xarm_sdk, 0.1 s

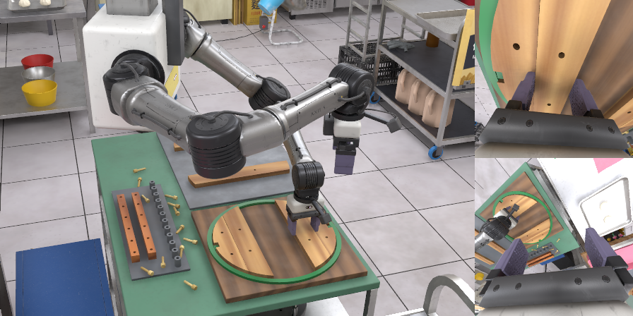R 533 -320 1281, 0 0 -100, 0 -100 0, 94. L 470 -57 889, 0 0 -100, -93 -37 0, 58. Base. Camera 413 -1538 1982, -8 86 -51, 99 10 1
right.set_servo_cartesian([532.6, -320.2, 1281.2, 180.0, 0.0, 0.0])
right.set_gripper_position(850)
left.set_servo_cartesian([469.8, -57.2, 889.0, 179.9, 0.3, -68.1])
left.set_gripper_position(528)
base.move(0.0, 0.0, 0.0)

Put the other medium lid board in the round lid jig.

left.set_servo_cartesian([469.9, -57.1, 888.9, 179.9, 0.3, -68.1])
left.set_gripper_position(651)
base.move(0.0, -0.2, 0.0)
